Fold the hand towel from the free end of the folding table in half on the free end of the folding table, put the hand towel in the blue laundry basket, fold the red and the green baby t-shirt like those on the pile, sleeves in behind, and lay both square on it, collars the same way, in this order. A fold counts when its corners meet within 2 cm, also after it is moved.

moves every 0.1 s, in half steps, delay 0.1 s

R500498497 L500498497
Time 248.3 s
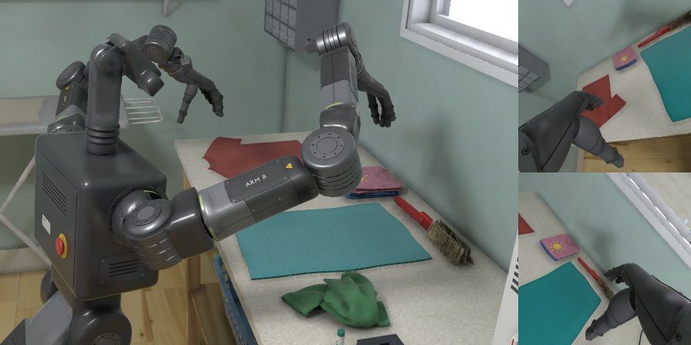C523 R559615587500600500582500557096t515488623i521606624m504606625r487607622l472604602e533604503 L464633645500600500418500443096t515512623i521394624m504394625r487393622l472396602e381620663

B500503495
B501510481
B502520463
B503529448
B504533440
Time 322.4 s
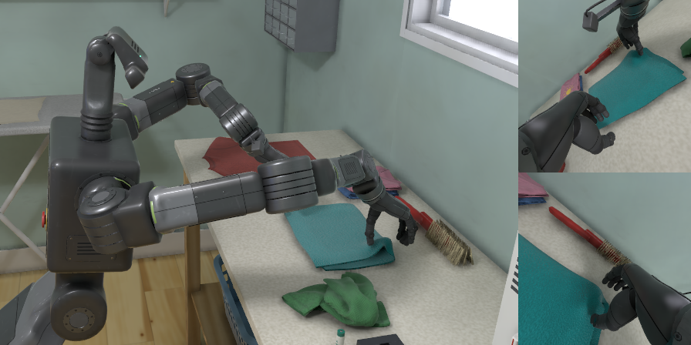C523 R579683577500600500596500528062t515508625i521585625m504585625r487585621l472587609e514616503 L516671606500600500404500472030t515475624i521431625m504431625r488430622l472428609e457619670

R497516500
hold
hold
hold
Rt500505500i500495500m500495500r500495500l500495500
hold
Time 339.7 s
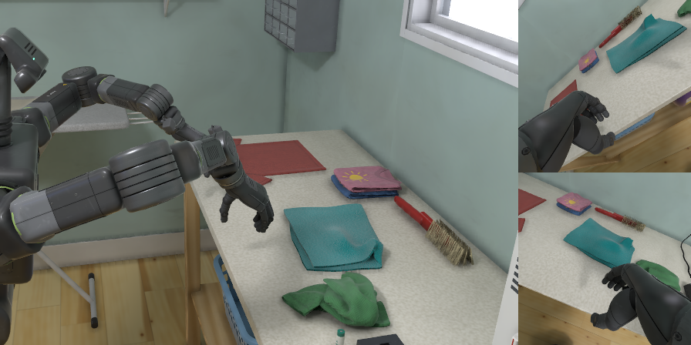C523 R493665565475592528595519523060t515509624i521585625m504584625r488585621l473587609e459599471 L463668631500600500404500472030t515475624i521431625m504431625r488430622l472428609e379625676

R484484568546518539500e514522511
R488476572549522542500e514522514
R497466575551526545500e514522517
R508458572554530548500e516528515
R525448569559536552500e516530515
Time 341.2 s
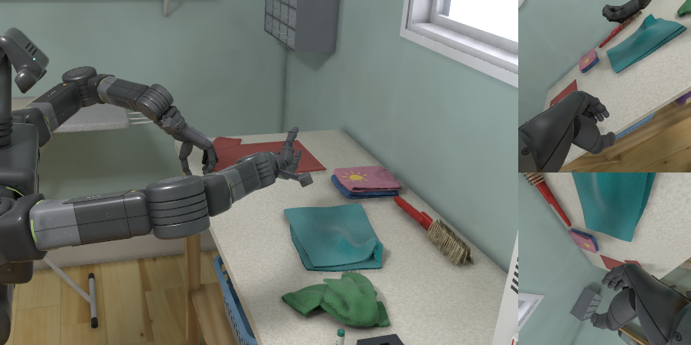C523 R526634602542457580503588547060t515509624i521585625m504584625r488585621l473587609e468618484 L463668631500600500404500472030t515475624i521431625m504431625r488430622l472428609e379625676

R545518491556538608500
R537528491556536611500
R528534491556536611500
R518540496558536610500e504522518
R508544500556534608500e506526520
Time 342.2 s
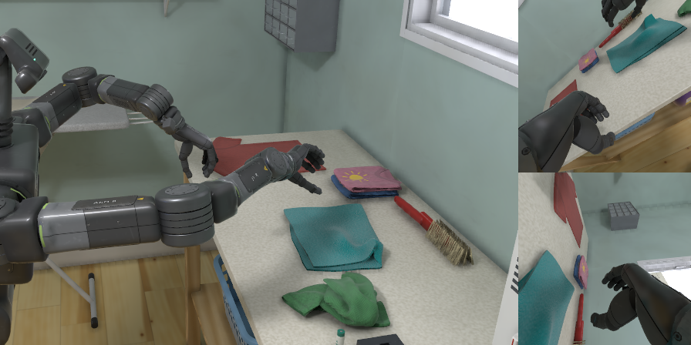C523 R537658599564572528506459591060t515509624i521585625m504584625r488585621l473587609e470627494 L463668631500600500404500472030t515475624i521431625m504431625r488430622l472428609e379625676

R515516445506554562500e500496506
R513512438498552551500e499494504
R509510436496548544500e500494503
R502504441496546541500e499494504
R498504442496546538500e499496504
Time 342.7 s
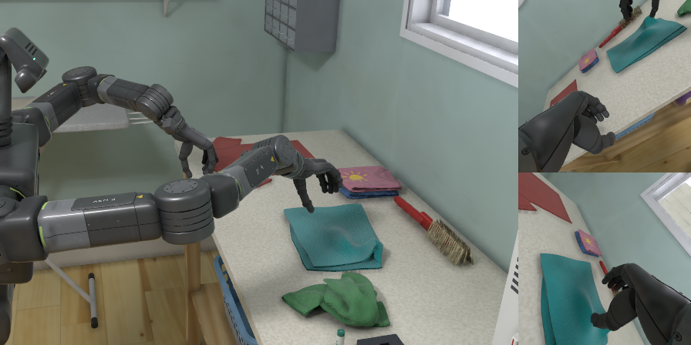C523 R539663584531595506562475574060t515509624i521585625m504584625r488585621l473587609e470626494 L463668631500600500404500472030t515475624i521431625m504431625r488430622l472428609e379625676

R491500446498542537500e499494504
R487502451498540534500e499494504
R485498455497536528500e499494501
R484498459496534524500e500494506
R485496463496530521500e499498504
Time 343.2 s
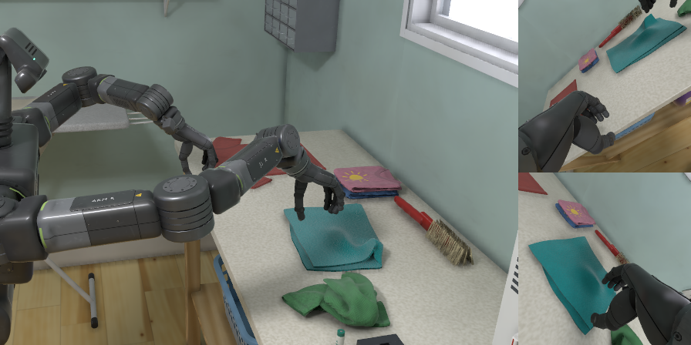C523 R535664572503600498588498548060t515509624i521585625m504584625r488585621l473587609e470624494 L463668631500600500404500472030t515475624i521431625m504431625r488430622l472428609e379625676

R486496469497526520500
R486498472497522517500
R488496477497518514500
R490496482499514510500
R493496487499508507500
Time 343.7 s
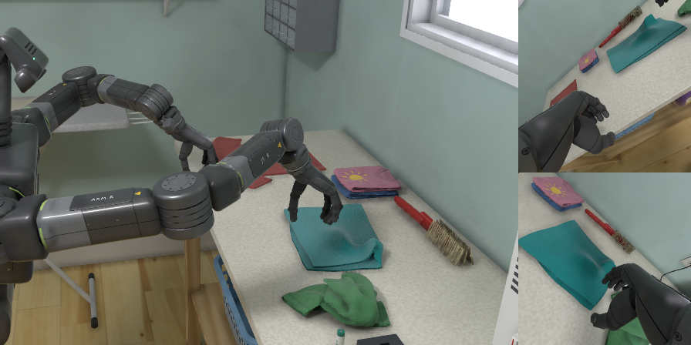C523 R531663566488599496594512530060t515509624i521585625m504584625r488585621l473587609e469623495 L463668631500600500404500472030t515475624i521431625m504431625r488430622l472428609e379625676

R494498492499504504500
hold
R497498497
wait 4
R499498496
hold
R499498496
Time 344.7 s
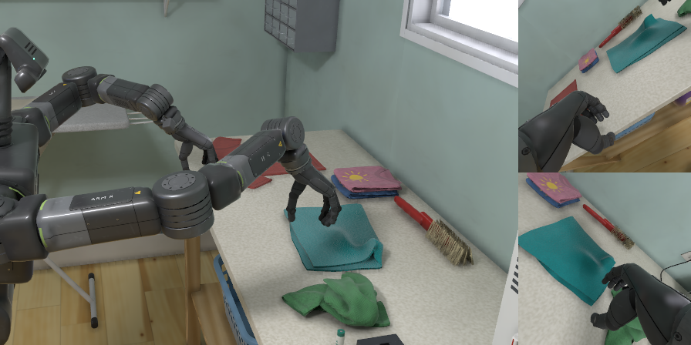C523 R531663565486599496595514529060t515509624i521585625m504584625r488585621l473587609e469623494 L463668631500600500404500472030t515475624i521431625m504431625r488430622l472428609e379625676

hold
hold
R500504497t500502500i500498500m500498500r500498500l500496500 L531502491500500503500t500503500i500497500m500497500r500497500l500497500
R504510499t500505500i500495500m500495500r500495500l500495500 L564508487499500504500t500509500i500491500m500491500r500492500l500492500
R507516499500502500500t500501500i500499500m501500500 L582512482497500506500t500510500i500491500m500491500r500491500l501492500
R506516500t500506500i500497500m500499500 L583510484499500507500l500494500
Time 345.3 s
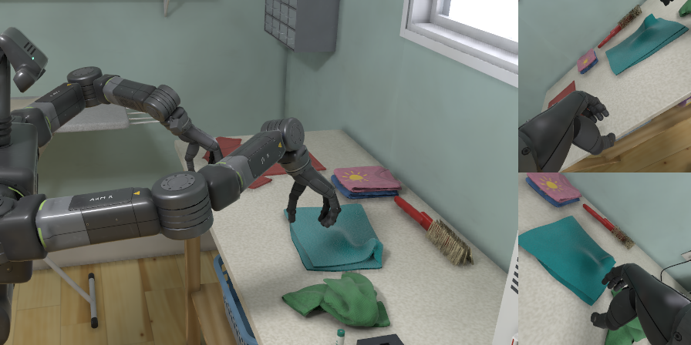C523 R531665565486599496595514528054t515512624i521581625m504581625r488581621l473583609e469624495 L472669630498600499404498472041t515481624i521425625m504425625r488424622l472423609e389625672

R503512500t500501500m500498500 L580510484500500506500l500497500
R503510500t500502500m500498500 L578508484499500504500m500499500e569494458
R503512500t500507500i500496500m500497500 L578510484499500504500
R503514500t500499500i500499500m500499500 L579508485499500504500
R503514500t500498500 L580510484499500504500
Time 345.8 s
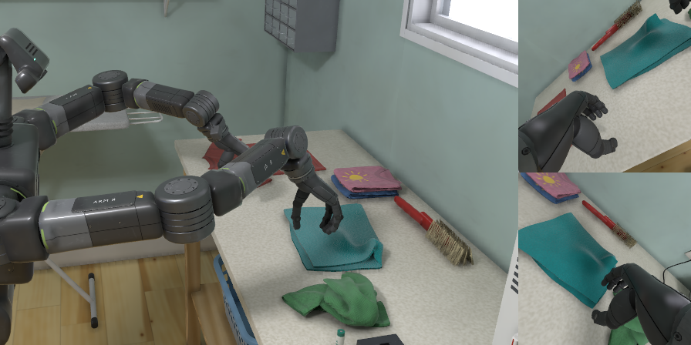C523 R533669565486599496595514528046t515518625i521578625m504579625r488580621l473582609e470626496 L493673626492600498404491472050t515486624i521421625m504421625r488420622l472418609e407625661

R503514500501500499500m500501500 L580510484499498504500
R503514500i500501500 L579510485499498504500
R504514499 L576512485499500504500
R504520499 L562514488500500503500
R504526501499500501500 L548520488
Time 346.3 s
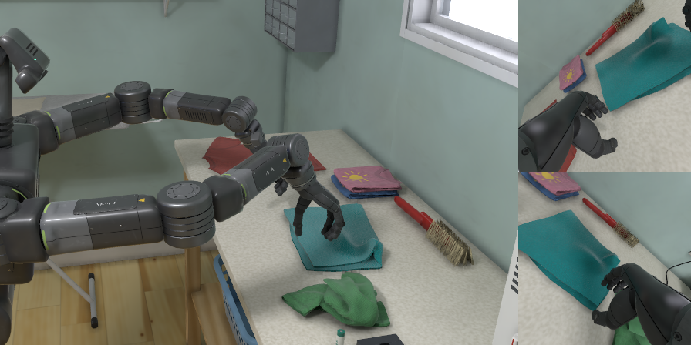C523 R535673565487599496595514528050t515515625i521579625m504580625r488580621l473582609e470629496 L513676623486599496405485472050t515486624i521421625m504421625r488420622l472418609e423628645

R504530501 L540520491500500500500
R504528501 L537522491
R503528500 L540520491500500500500
R503530500 L538520490
R501526499500500500500 L521520493
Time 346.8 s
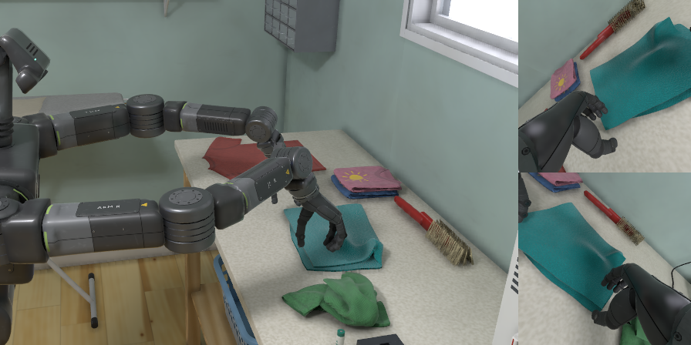C523 R536682566486599496595515528050t515514625i521579625m504580625r488580621l473582609e470633498 L525682621485599495405484472050t515486624i521421625m504421625r488420622l472418609e432633631

R499522499 L506520497
R496518501 L496520501
R496516501 L496518501500500500500
R497510500 L496510501
hold
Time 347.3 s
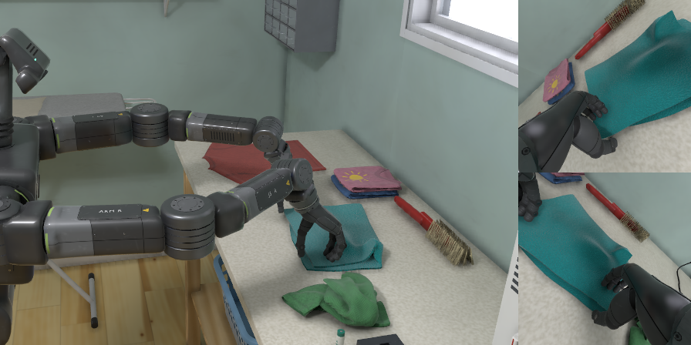C523 R536687566486599496595515528050t515514625i521579625m504580625r488580621l473582609e470636499 L527687620485599496405485472050t515486624i521421625m504421625r488420622l472418609e432635630

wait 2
Li500499500
Li500499501
hold
R496500499 L493502499i500498501
R491502497i500501500 L489504497e496494507
R484502496 L483504497i501498500
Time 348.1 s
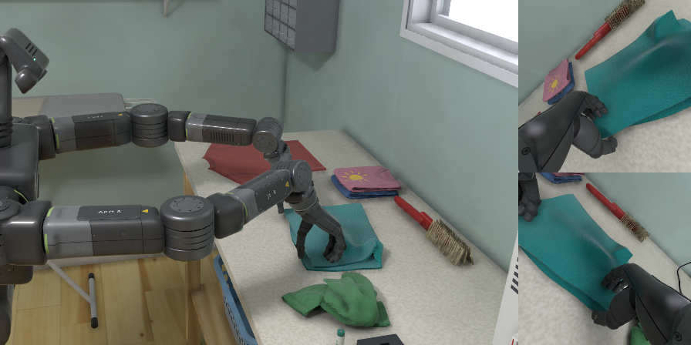C523 R536687566486599496595514528050t515514625i521580625m504580625r488580621l473582609e470636498 L526687620486599496405485472051t515486624i521420626m504420625r488420622l472418609e432635631

R483502495 L480504495
R476502493 L473506493i500502500
R466502492m500499501 L462506493
R459502491i500499500e500494469 L452504492i500504500
R457502489m500498500 L448504491i500505499
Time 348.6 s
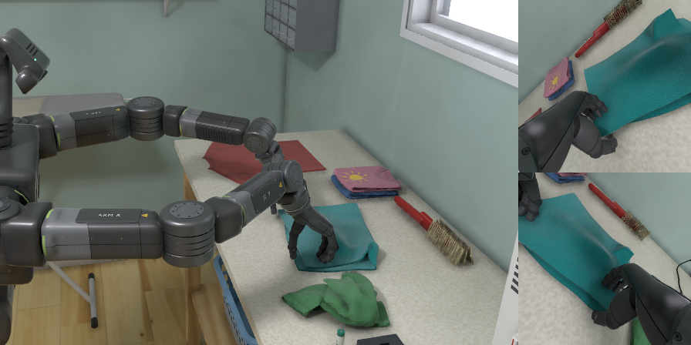C523 R530687564487599496595514528051t515514625i521580625m504581626r488580621l473582609e471635492 L520687619486599496405486472053t515486624i521417626m504420625r488420622l472418609e427633639

R456502491i500498500 L448506491
R455502489 L449504492i500505500
R456502491m500498500 L449504492
R457502489 L450504491i500505500
R456502491 L450504491
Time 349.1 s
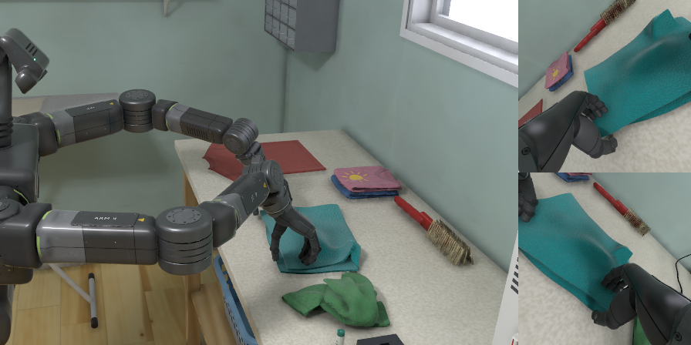C523 R520688562487599496595514528050t515514625i521579625m504579625r488580621l473582609e470635484 L508687616486599496405486472051t515486624i521420625m504421625r488420622l472418609e421632649

R456502488 L449504492i499505500
R455502489 L449504492e479492524
R455502489e497494480 L449504489
R456502491e497492483 L449504489
R457502489 L449504492m500498501
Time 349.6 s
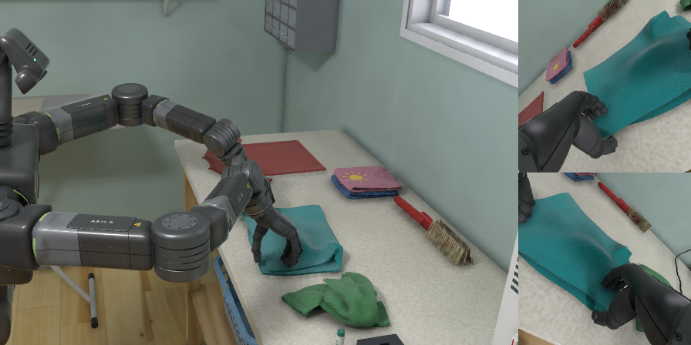C523 R510687560487599496595514528050t515514625i521579625m504579625r488580621l473582609e470634479 L498687614486599496405486472050t515486624i521421625m504421625r488420622l472418609e416630654

R456502491 L449504492i500503500
R456502491 L450504491
R457502489 L450504491m500499500
R457502489i500500501 L449504492
R455502489 L449504492
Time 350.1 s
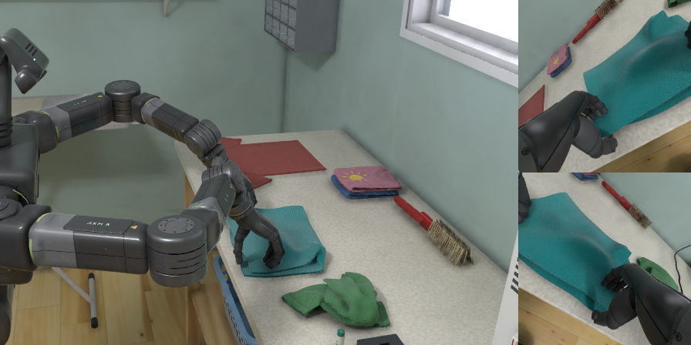C523 R499688557487599496595514528050t515514625i521579626m504579625r488580621l473582609e469633473 L485687612486599496405486472050t515486624i521421626m504421625r488420622l472418609e409629660

R455502489i500501500 L448504491
R455504489 L450504491i500503500
R457504489e497496489 L450504491
R457502489m501499500 L450504491
R457502489 L449504492e482494513
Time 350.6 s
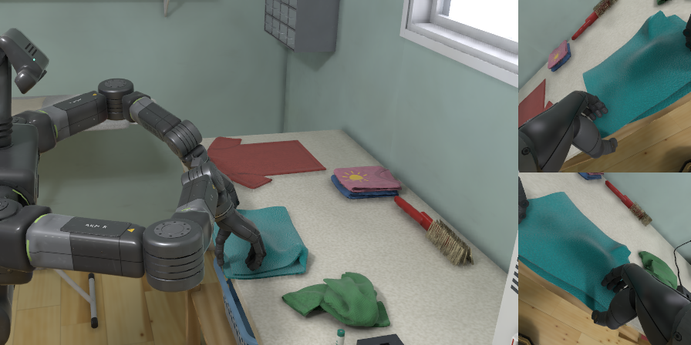C523 R489687555487599496595514528050t515514625i521579625m504580625r488580621l473582609e468633470 L474687609486599496405486472051t515486624i521421626m504421625r488420622l472418609e404630664

R465504490 L459504493
R480502495i499500500 L476504496i500503499
R491502497m500499500
L494504500
hold
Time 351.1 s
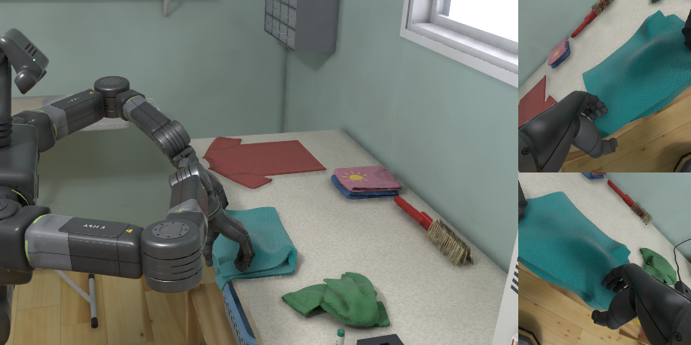C523 R485688554487599496595514528050t515514625i521580625m505580625r488580621l473582609e468633469 L469688608486599496405485472050t515486624i521421625m504421625r488420622l472418609e402629665

Rm500499500 Lm500498500
Rm499499500
Ri500499500
Li500502500
hold
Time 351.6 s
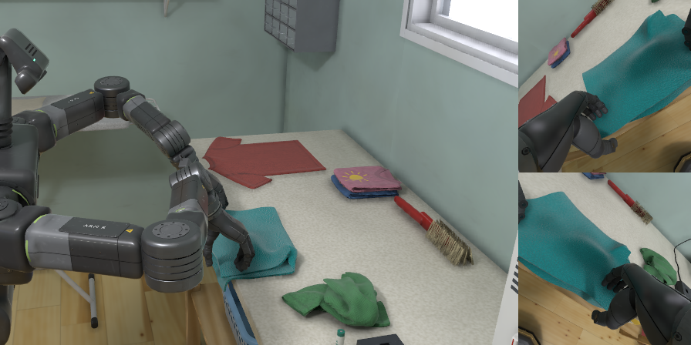C523 R485688554487599496595514528050t515514625i521579625m504579625r488580621l473582609e468633469 L469688608486599495405485472051t515486624i521421625m504421625r488420622l472418609e402629665

Rm500499500
Li500502501
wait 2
Lm499499501
L494502500i499502500
R496494496500500500500 L493496499501500499500
R494486497501500496500 L493486499501500496500m500499500
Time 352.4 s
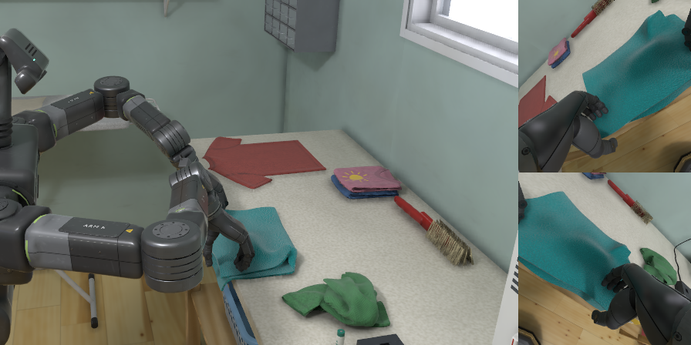C523 R485688554487599496595514528050t515514625i521579625m504579625r488580621l473582609e468633469 L469687608486599495405485472051t515486624i521421626m504420626r488420622l472418609e402629666

R494478497503502491500 L493478499503500491500
R493474496503502489500 L493476499504500490500
R486482494504500482500m500501500 L486484497505500483500i500499500m500501500
R479494493507500473500i500501500 L479494496508500474500i501498500
R474502492508500469500 L473500493508500469500
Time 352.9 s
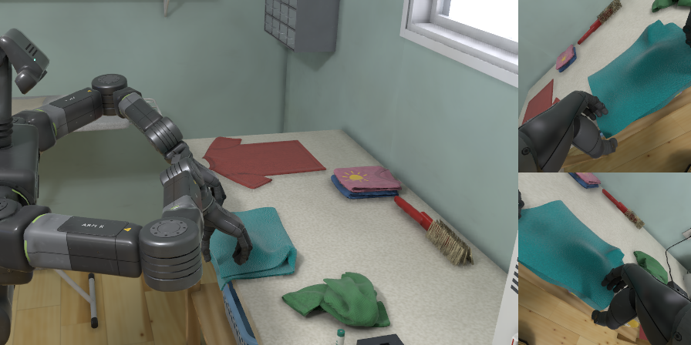C523 R483683553498600499596502528049t515514625i521579625m504579625r488580621l473582609e467632467 L467683608497600499404497472050t515486624i520422626m504420626r488420622l472418609e399628667

R474502492510500467500e497506494 L472502492510500467500
R473502490508500469500 L473502493510500467500
R473502490508500469500 L473502493510500467500
R474506492508500469500 L474504495508500469500e497520503
R474504492510500467500 L474504495510500467500e503522500
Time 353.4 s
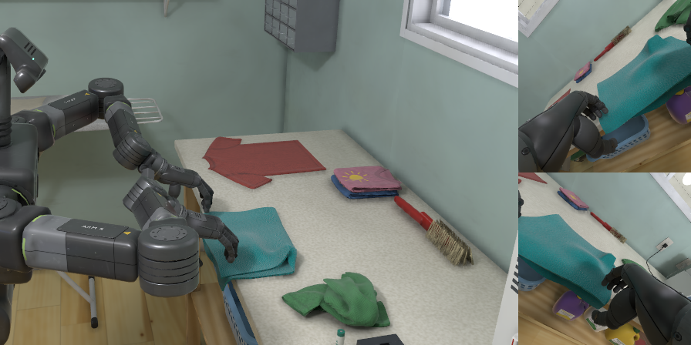C523 R478684551526596507592473527050t515514625i521580625m504579625r488580621l473582609e467635467 L461684607526596508408527473051t515486624i521421626m504420626r488420622l472418609e396633669

R474504492508500466500 L476502493508500469500
R476502493508500469500 L482500493505500477500
R482500496505500480500 L493500496503500489500
R491500497503500491500 L499500499
hold
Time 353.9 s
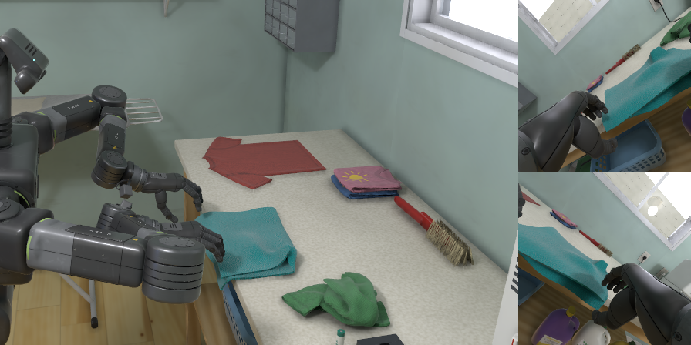C523 R473685550548587514583450524050t515514625i521580625m504579625r488580621l473582609e468640470 L458685606544589513415546475051t515486624i521421626m504420626r488420622l472418609e397637669

hold
hold
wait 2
R499498501 L500498500
hold
hold
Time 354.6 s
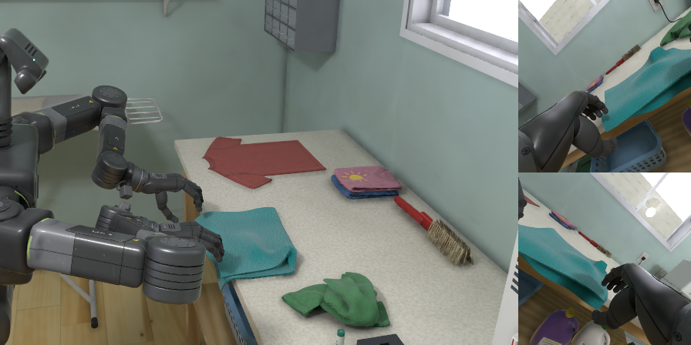C523 R473685550548586514583450524050t515514625i521580625m504579625r488580621l473582609e468640471 L458685606544589513415546475051t515486624i521421626m504420626r488420622l472418609e397637669

hold
R500510497501500493500t500495500i500505500m500505500r500505500l500504500e501502504 L499510499503500491500t500505501i500495500m500495500r500495500l501497500
R501520496504498487500t500490500i500510500m500510500r500510500l500507500 L499522499505500483500t500510501i500490500m500490500r500490500l501492500
R501526496504498484500 L500528497505500480500t500508500
R501526496504500484500 L501528496505500480500
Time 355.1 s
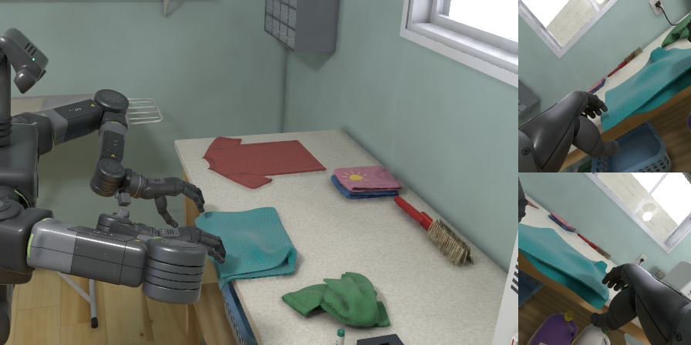C523 R474688550554582516579443523067t515506625i521588626m504588625r488588621l472589609e468643471 L459688606552584515419554476067t515494625i521412626m504412626r488412622l473411609e398642668

R500526497504500484500i500501500 L500526497505498480500l499498499
R500524497504498484500 L499526496507500479500
R499520499505498483500e496534504 L499520496505500477500
R497514497507500479500e492546500 L497514497505500477500
R496512496507500476500e489554497 L497512497505500477500e496544493
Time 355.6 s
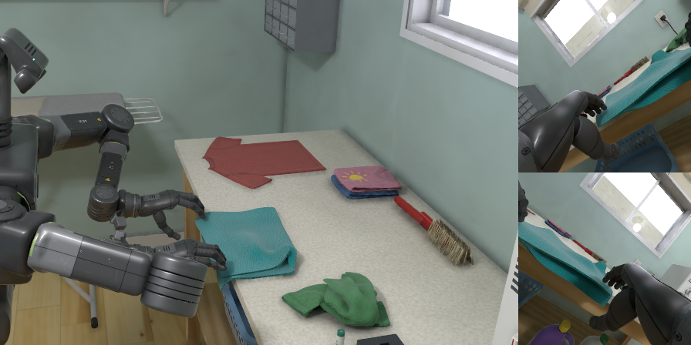C523 R475694550564574520571433521070t515504625i521589625m504589625r488590621l472589609e468649473 L459694606565573519430568479070t515495624i521411626m504411626r488410622l473412610e400650666

R496512496507500476500e486554494 L497512497507500476500e486556494
R496512496507500476500e484552493 L496512499507500476500e480558495
R497510497507500476500e482550490 L496510499507500476500e480550495
R497512497507500479500e482548490 L497512497507500476500e479548493
R497512497507500479500e482544490 L497510497507500479500e480544492
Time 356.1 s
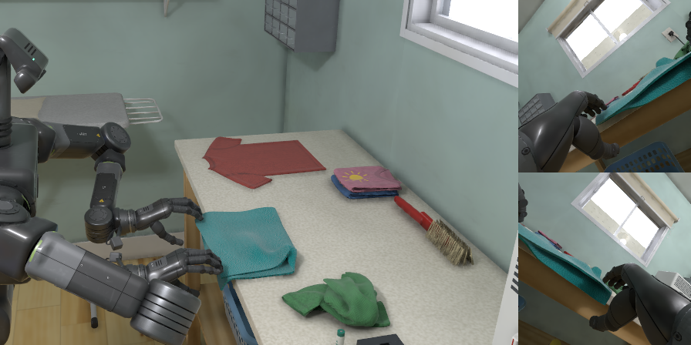C523 R475696549579557523555418517070t515504625i521589625m504589625r488590621l472589609e464663471 L459696606579557524446582484070t515495624i521411626m504410626r488410622l473412610e397663664

Re489528494 L497506497504500487500e487528496
R499500499501500493500
hold
R499498499500500500500
hold
R503498500 L501498501
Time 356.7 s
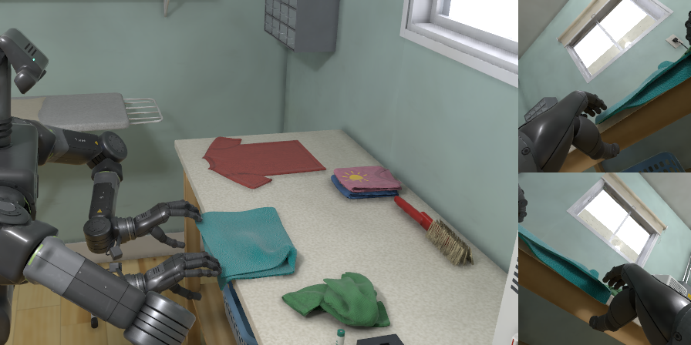C523 R475697549583550525548413515070t515504625i521589625m504589625r488590621l472589609e462669470 L459697605583550525452587486070t515495624i521411626m504410626r488410622l473412610e395669663

R513496501e497500492 L510496507e490500504
R521494504e494502486 L514492511e485500507
R523494503e493502485 L516492513e485500507
R523494503e494502486 L514492511e490498507
R521494504e496502487 L516494510
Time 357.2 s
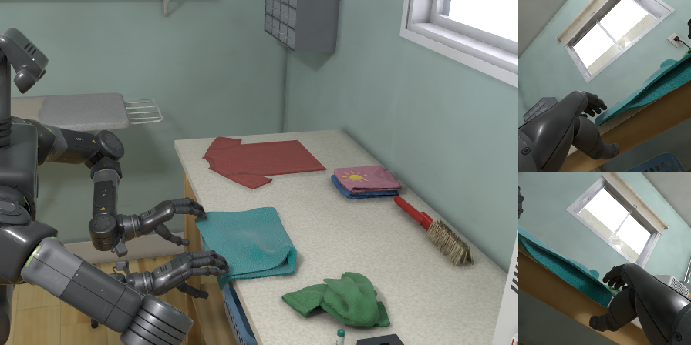C523 R480696550583550525548413515070t515504625i521589625m504589625r488590621l472589609e461669467 L463696608583550525452587486070t515495624i521411626m504410626r488410622l473412610e392668665

R521496504e494504489 L516494510
R520496503e493504490 L517494508
R517496503e496502493 L517494505
R516496504 L517494505
R517496505 L517494505
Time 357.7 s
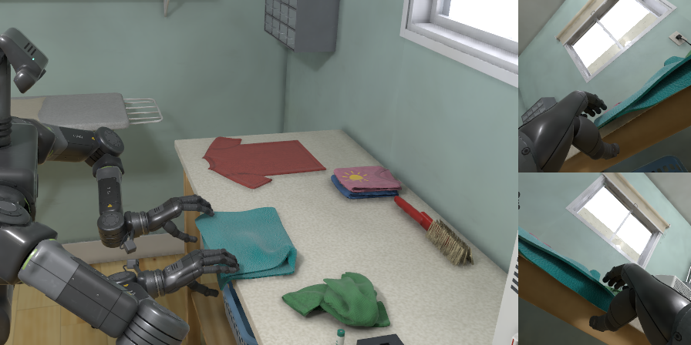C523 R485696551583550525548413515070t515504625i521589625m504589625r488590621l472589609e459669465 L467696610583550525452587486070t515495624i521411626m504410626r488410622l473412610e392667665

R517496505 L517494505
R517496505 L517494505
R517494505 L517494505
R514492503 L513492504
R506486500 L504490501
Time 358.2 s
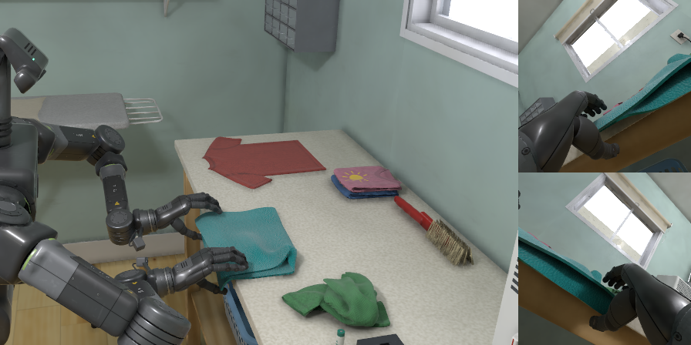C523 R490695553583550525548413515070t515504625i521589625m504589625r488590621l472589609e460668465 L473694612583550525452587486070t515495624i521411626m504410626r488410622l473412610e393665665

R500482500 L500488500
R497478500500500503500 L499486499
R499478499 L499486499
R500480497e507484499 L499486499
R501482499499500501500e506484500 L500484500
